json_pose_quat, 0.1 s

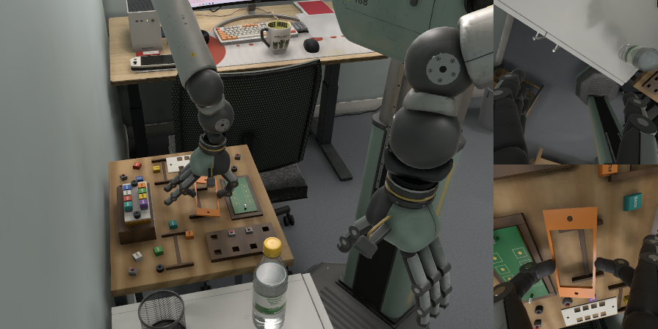R 413 -222 850, 8 -12 -99, 83 -53 13, 48, tips 0 -35 132, 23 91 139, 0 31 132, -23 91 139. L 484 309 1095, 0 0 -100, 0 -100 0, 126, tips 0 76 145, 23 -74 147, 0 -74 147, -23 -74 147. Camera 935 525 1629, -53 -60 -60, -76 65 1
{"right": {"position": [0.413, -0.222, 0.850], "rotation": [0.071, 0.876, 0.477, 0.009], "gripper": 0.048, "thumb": [0.000, -0.035, 0.132], "index": [0.023, 0.091, 0.139], "middle": [0.000, 0.031, 0.132], "ring": [-0.023, 0.091, 0.139]}, "left": {"position": [0.484, 0.309, 1.095], "rotation": [0.000, 1.000, 0.000, -0.001], "gripper": 0.126, "thumb": [0.000, 0.076, 0.145], "index": [0.023, -0.074, 0.147], "middle": [0.000, -0.074, 0.147], "ring": [-0.023, -0.074, 0.147]}}

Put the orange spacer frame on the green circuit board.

{"right": {"position": [0.386, -0.213, 0.858], "rotation": [0.037, 0.867, 0.497, 0.002], "gripper": 0.034, "thumb": [0.000, -0.032, 0.132], "index": [0.023, 0.090, 0.139], "middle": [0.000, 0.027, 0.132], "ring": [-0.023, 0.090, 0.139]}, "left": {"rotation": [0.001, 1.000, 0.000, -0.001]}}
